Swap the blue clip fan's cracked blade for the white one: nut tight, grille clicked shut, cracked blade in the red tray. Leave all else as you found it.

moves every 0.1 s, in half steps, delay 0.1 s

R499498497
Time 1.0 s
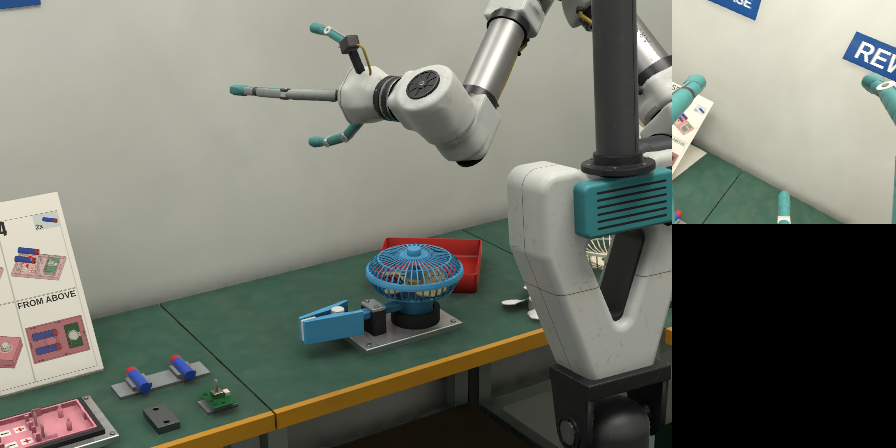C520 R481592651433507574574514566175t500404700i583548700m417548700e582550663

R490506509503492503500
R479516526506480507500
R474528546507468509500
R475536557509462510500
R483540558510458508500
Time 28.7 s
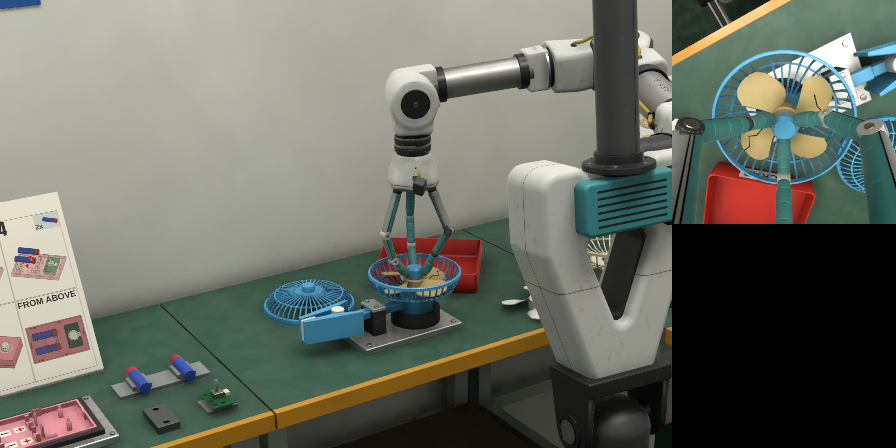C520 R528679687500600500410500544021t500483698i515509699m485508699e614599704

hold
R499498497500506500500t500505498i492494497m509497497
R499498497500518500500t500499500i500499500m500499500
R499498497500560500500i501500500m499500500
R500498496500604500500t500499500i501501500m499501500e499488497
R500498496500638500500t500498500i501502500m499501500
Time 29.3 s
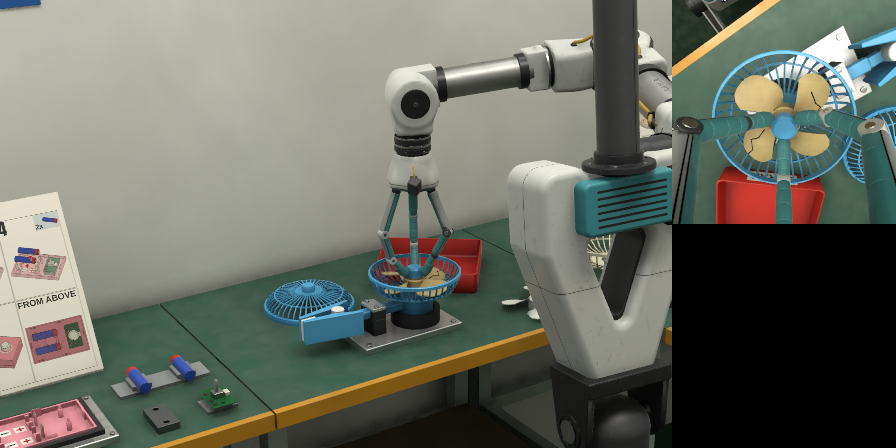C520 R528679687500600500432500574026t500481698i517510699m483510699e614598704

R499498497500652500500t500497500i501502500m498501500
R499498497500656500500t500499500e502476494
R499498497500658500500i502501500m498500500
R497498497500658500500t500499500m498501500
R499498497500658500500t500498501i502501500
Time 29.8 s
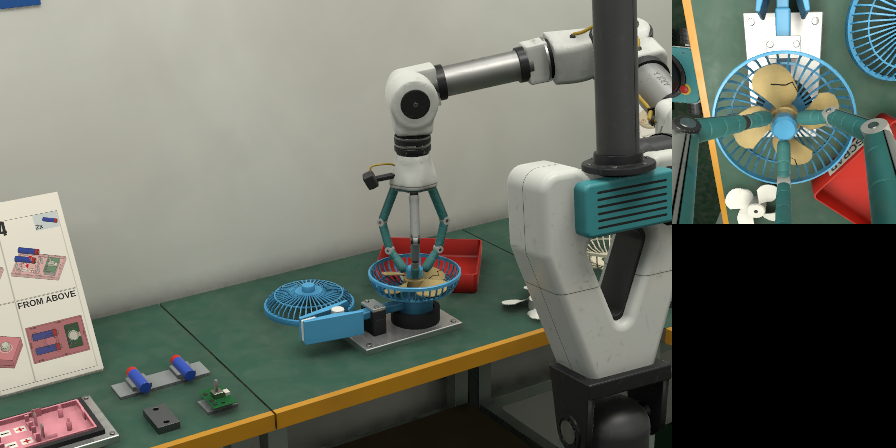C520 R527679687500600500536500593031t500479698i519512699m480511699e614593702

R498498499500656500500t500498501e498474493
R498498499500656500500
R499498497501656498500t500499500
R499498497500656500500
R499496497500658500500e496468488
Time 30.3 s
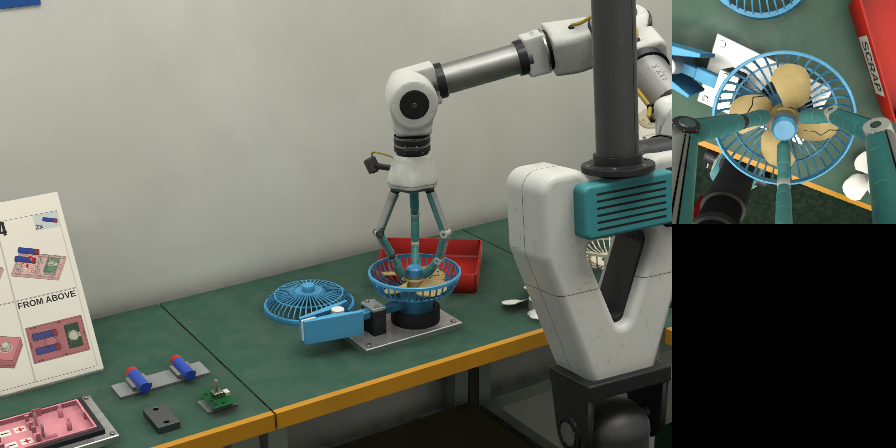C520 R527679687500600500598500520034t500476699i520512699m480511699e613588701

R499498497500658500500
R499496497500658500500
R499498497500656500500
R501498498500656500500e495466485
R501498498500656500500
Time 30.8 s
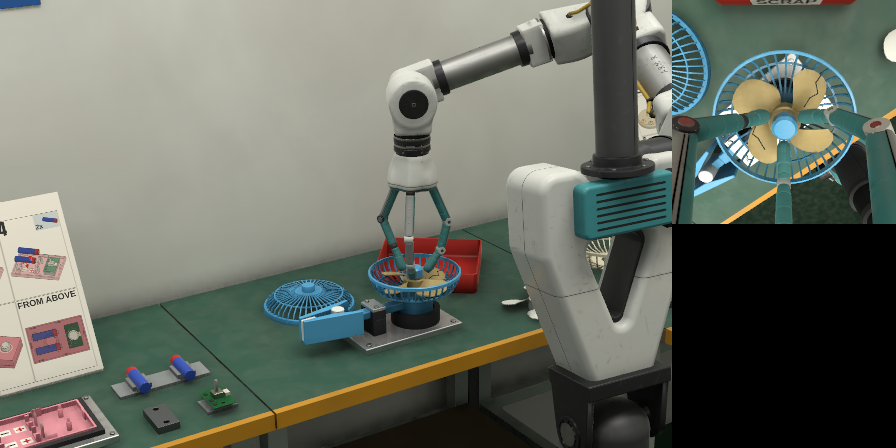C520 R527679687500600500560500420034t500476699i520512699m480511699e612581698

R499498497500656500500
R499498497500658500500e489460479
R501500498500658500500
R501498498500658500500
R501498496500656500500
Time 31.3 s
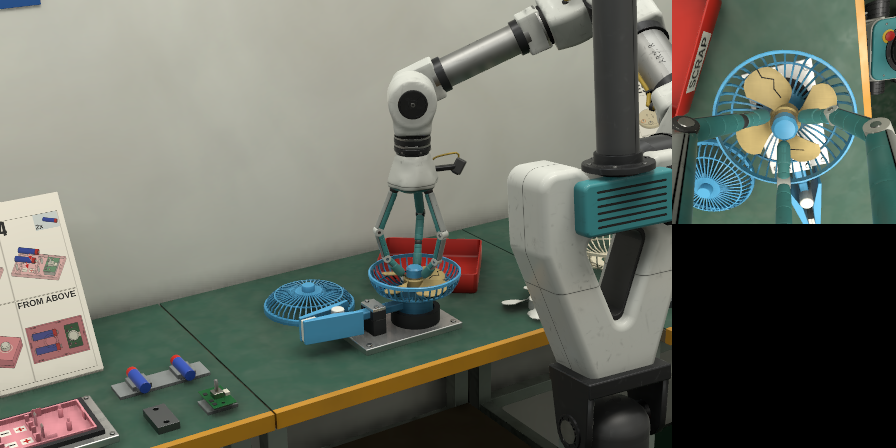C520 R528680687500600500445500417034t500476699i520512699m480511699e609572693

R501498498498648499500e483458470
R499498497500606500500
R499496497500560500500
hold
hold
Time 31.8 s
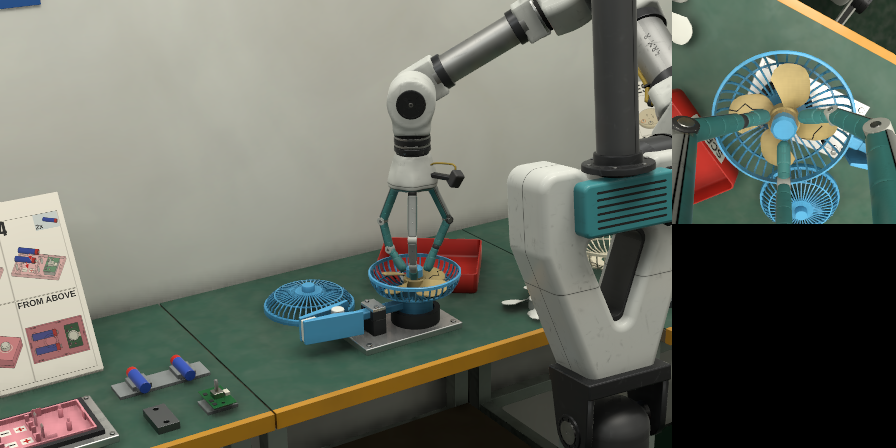C520 R527679687500600500408500461034t500476699i520512699m480511699e607565688

hold
hold
R499498497500496500500t500505500i496497500m504498500
R499500497500492500500t500510500i491494500m509495500
R499500497500490500500t500503499i496497499m504498499
R499498497500484500500t500506498i491495497m510495497
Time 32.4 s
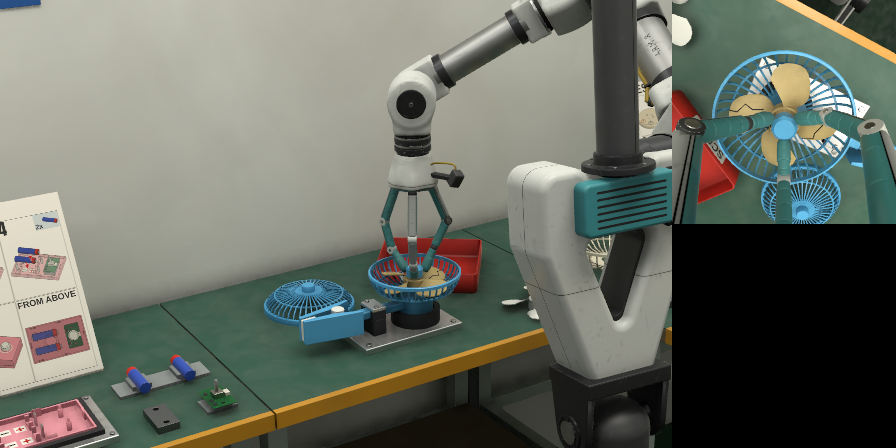C520 R527679687500600500409500458024t500482699i516509700m484509700e607565689

R499498497500446500500t500511496i485491494m516491494
R499498497500400500500t500512496i485491494m517491494
R499498497500364500500m517493494
R499498497500348500500
R499496497502344501500t500510497i486490494
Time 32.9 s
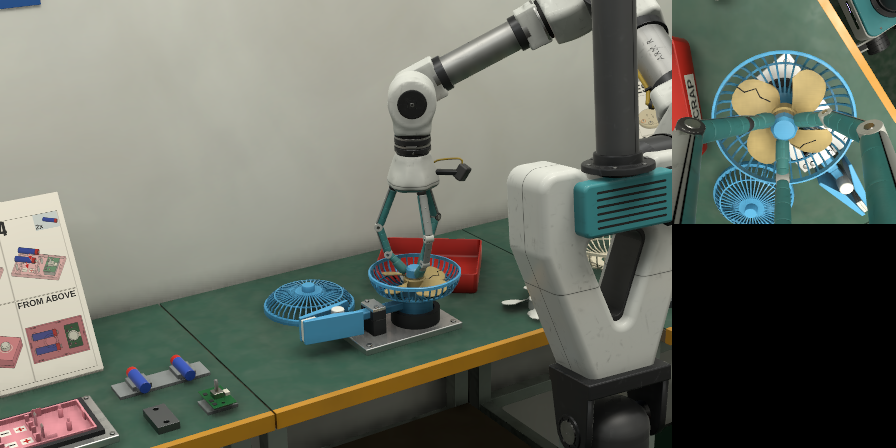C520 R527680687500600499454499411021t500483698i514509699m484507699e610572693

R499496497502342501500e510546525
R499496497502342501500
R499496497501342498500
R499498497500344500500e508538518
R499496497500344500500
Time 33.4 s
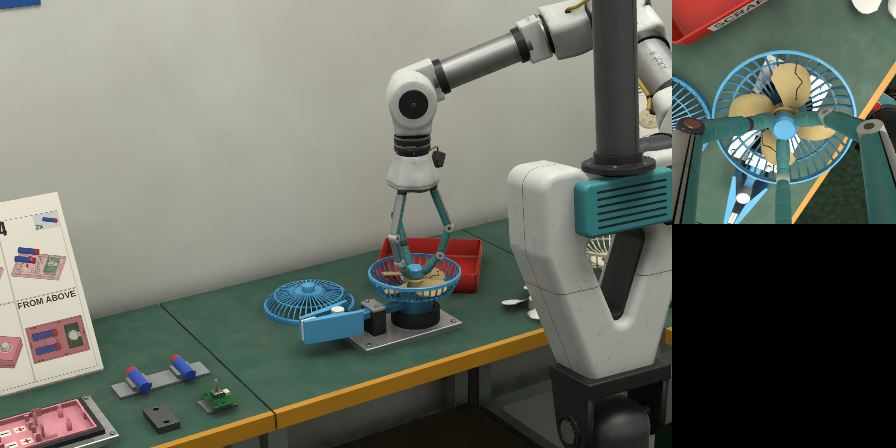C520 R527679687500600500560500420021t500483698i515509699m484508699e612581698

R499496497502344501500
R499498497502342501500
R499498497502342501500m517494494
R499498497500342500500e503534514
R499496497500344500500
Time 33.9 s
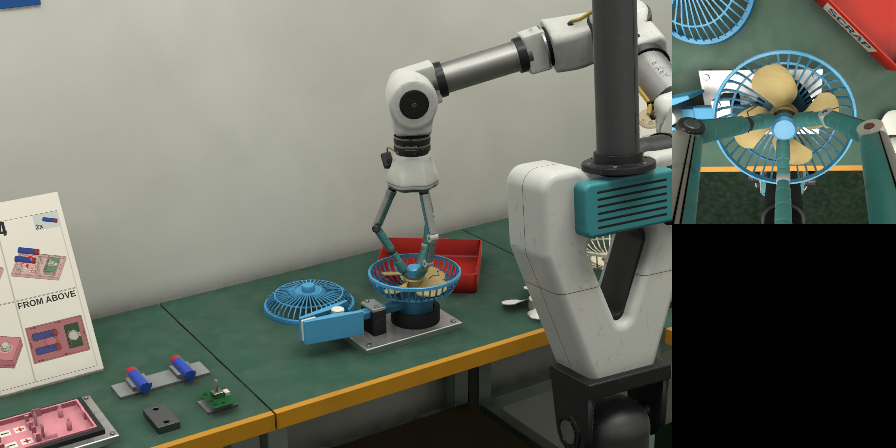C520 R527679687500600500595500530021t500483698i515509699m484508699e613588701

R500496496500344500500
R500496496500344500500e505526508
R500498496500342500500
R499496497500342500500
R499498497500342500500
